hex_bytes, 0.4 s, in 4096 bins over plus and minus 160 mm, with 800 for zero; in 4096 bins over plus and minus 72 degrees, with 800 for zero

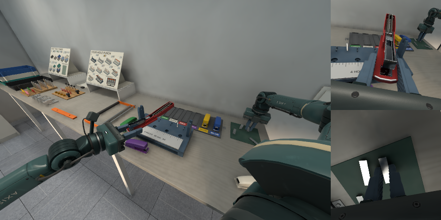R 506 462 497, 1 100 3, 82 1 -58, 12. L -114 296 318, 71 19 68, 70 0 -72, 34. Base. Camera 1340, 0 55 83, 100 0 0

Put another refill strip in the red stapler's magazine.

7817917177EB7FC80EEEE800800800800800800D24800800800
